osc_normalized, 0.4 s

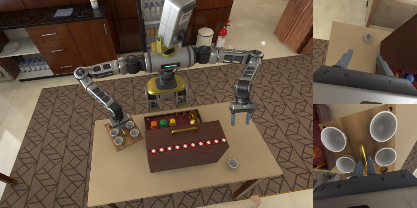R 297 -352 119, 0 0 -100, 36 -93 0, 11. L 474 314 259, 48 -4 -87, -9 -100 0, 70. Base. Camera 950 -186 1105, -64 6 -77, 16 99 -5

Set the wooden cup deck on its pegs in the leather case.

[-0.049, 0.074, 0.222, -0.003, 0.006, 0.370, 1.00, 0.000, 0.000, 0.000, 0.000, 0.000, 0.000, -0.27, 0.000, 0.000, 0.000]
